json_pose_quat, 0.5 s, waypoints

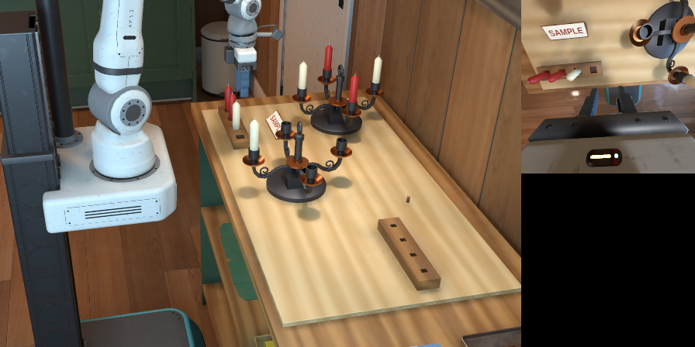R 377 147 202, 0 -1 -100, 0 -100 1, 36. Base. Camera -6 -1535 998, 22 83 -52, 97 -24 3
{"arm": {"position": [0.377, 0.147, 0.202], "rotation": [0.004, 1.000, 0.001, 0.001], "gripper": 0.036}, "base": [0.000, 0.000, 0.000]}

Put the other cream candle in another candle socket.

{"arm": {"position": [0.385, 0.252, 0.135], "rotation": [-0.001, 1.000, 0.001, -0.001]}}
